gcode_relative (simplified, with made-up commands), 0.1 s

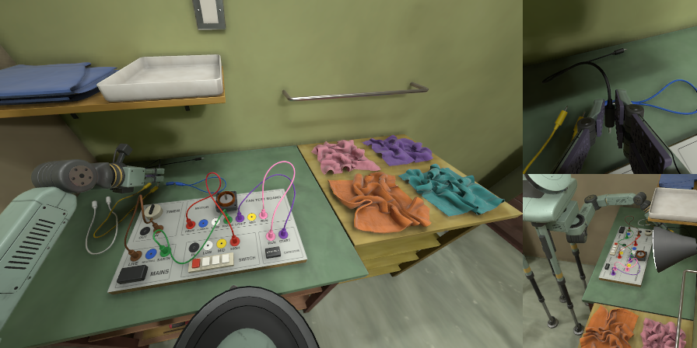R 727 260 105, 70 -26 -67, -35 -94 0, 13. Base. Camera 237 -15 515, 72 -13 -69, -18 -98 0

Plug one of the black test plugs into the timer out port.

G91 G1 X-12.1 Y8.6 Z4.3 A-0.9 B-1.8 C-7.5 S11.0
